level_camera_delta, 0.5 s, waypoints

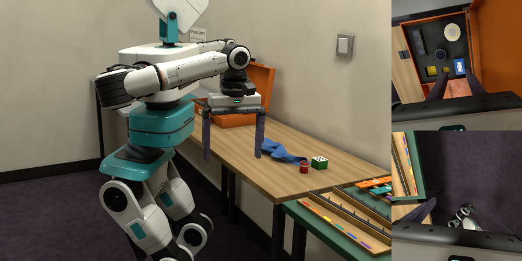R 96 387 1010, 0 100 0, -98 0 -19, 128. L 169 468 2141, 0 100 0, 93 0 38, 55. Base. Camera 576, 0 30 95, 100 1 0

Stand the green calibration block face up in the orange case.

R500500500 L542493326500539501515 B500500500
